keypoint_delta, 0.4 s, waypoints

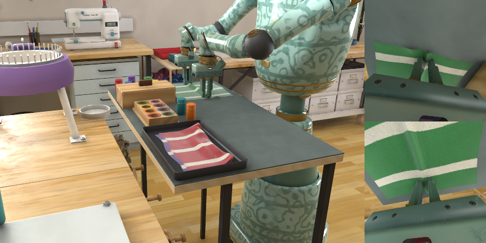R 28 414 1589, 0 100 0, -93 0 -36, 15. L 97 414 1402, -1 100 -1, -94 -1 -35, 15. Base. Camera 427, 0 35 94, 100 -1 0

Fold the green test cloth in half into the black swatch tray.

R499503500487499495513499505 L499502499515501505486501494 B500500500
